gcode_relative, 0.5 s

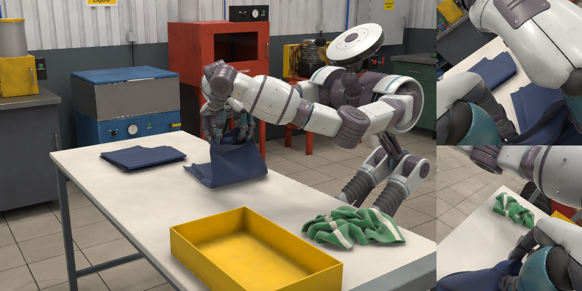R 772 26 187, -1 5 -100, -1 100 5, 0, tips 26 60 150, 29 89 153, 6 68 158. L 886 21 185, -1 5 -100, 0 100 5, 0, tips 21 -40 154, 29 -60 154, 6 -58 153. Base. Camera 1753 1448 658, -50 -81 -29, -85 53 -1

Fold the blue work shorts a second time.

T1 G91 G1 X0.2 Y-30.6 Z-0.7 A2.3 B0.2 C-0.3 S0.0
T2 G91 G1 X-0.3 Y-30.6 Z-0.2 A1.9 B0.0 C0.1 S0.0
